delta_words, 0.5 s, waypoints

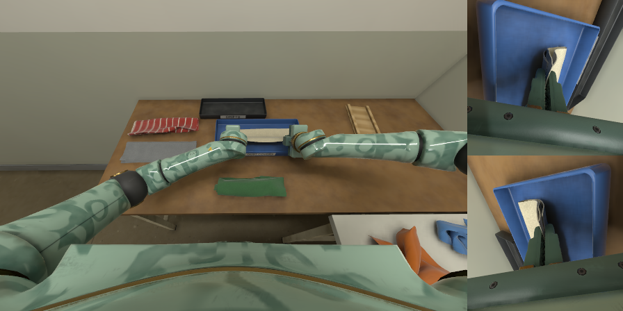R 225 508 400, 1 73 69, 1 69 -73, 3. L -3 508 399, 0 73 69, 1 -69 73, 4. Base. Head 0 58. Camera 546, 0 85 53, 100 0 0

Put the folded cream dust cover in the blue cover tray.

R down 11 near 4 tipnear 2 close 3 L down 11 near 4 tipnear 2 close 1 B500500500 E500500
